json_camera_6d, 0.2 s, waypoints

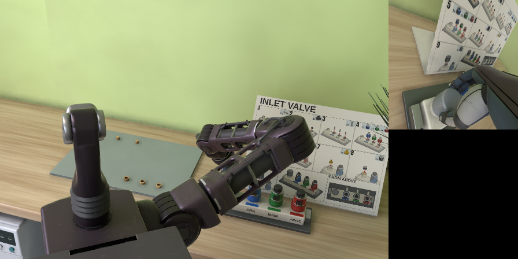R 114 155 1303, -8 85 52, 92 -14 37, 32, tips 12 17 104, 20 62 105, 5 61 105, -9 36 47, -18 35 43. Base. Camera 877, 5 -86 -51
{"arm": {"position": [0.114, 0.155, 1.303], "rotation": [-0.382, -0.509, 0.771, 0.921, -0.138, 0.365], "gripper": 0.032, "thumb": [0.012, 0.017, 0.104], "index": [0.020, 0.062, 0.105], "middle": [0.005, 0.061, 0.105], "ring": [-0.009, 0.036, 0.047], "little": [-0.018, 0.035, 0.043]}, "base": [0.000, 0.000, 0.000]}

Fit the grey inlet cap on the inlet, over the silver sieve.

{"arm": {"position": [0.113, 0.154, 1.304], "rotation": [-0.224, -0.529, 0.818, 0.971, -0.055, 0.231], "gripper": 0.017, "thumb": [0.016, 0.040, 0.098], "index": [0.019, 0.049, 0.102], "middle": [0.005, 0.051, 0.101], "ring": [-0.009, 0.036, 0.047], "little": [-0.018, 0.035, 0.043]}, "base": [0.000, 0.000, 0.000]}
